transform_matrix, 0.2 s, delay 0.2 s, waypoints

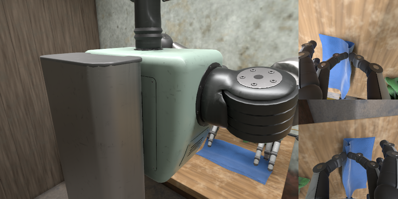R 486 -233 57, -14 1 -99, -99 0 14, 0, tips 0 -12 143, 23 78 145, 0 5 143, -23 77 145. L 497 -1 56, -14 0 -99, 99 0 -14, 0, tips 0 10 143, 23 -78 145, 0 -7 144, -23 -78 145. Base. Camera -288 -300 520, 71 63 -32, 66 -75 -2
right matrix: -0.002 -0.990 -0.140 0.486 -1.000 0.001 0.006 -0.233 -0.006 0.140 -0.990 0.057; gripper: 0.000; thumb: 0.000 -0.012 0.143; index: 0.023 0.078 0.145; middle: 0.000 0.005 0.143; ring: -0.023 0.077 0.145
left matrix: 0.000 0.991 -0.136 0.497 1.000 0.000 0.004 -0.001 0.004 -0.136 -0.991 0.056; gripper: 0.000; thumb: 0.000 0.010 0.143; index: 0.023 -0.078 0.145; middle: 0.000 -0.007 0.144; ring: -0.023 -0.078 0.145
base: 0.000 0.000 0.000

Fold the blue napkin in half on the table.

right matrix: -0.002 -0.991 -0.137 0.497 -1.000 0.001 0.007 -0.233 -0.007 0.137 -0.991 0.036; thumb: 0.000 0.003 0.135; middle: 0.000 -0.017 0.131; ring: -0.023 0.078 0.145
left matrix: 0.000 0.991 -0.131 0.508 1.000 0.001 0.003 -0.001 0.003 -0.131 -0.991 0.036; thumb: 0.000 -0.006 0.136; middle: 0.000 0.017 0.131
